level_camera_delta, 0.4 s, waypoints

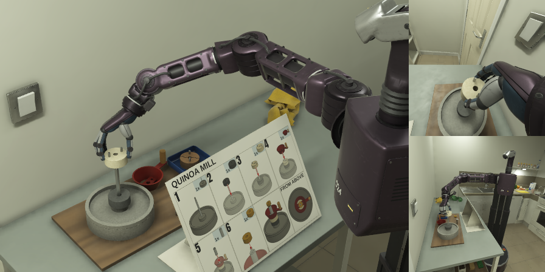R -215 952 1303, 5 92 -39, -99 0 -12, 50, tips 13 8 105, 18 71 105, 3 71 105, -11 66 102, -23 67 92. Base. Camera 1175, 0 57 82, 100 -1 0

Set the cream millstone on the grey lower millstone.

R500510501501500500486t501524496i500487499m501490498r500498500l500500500 B500500500
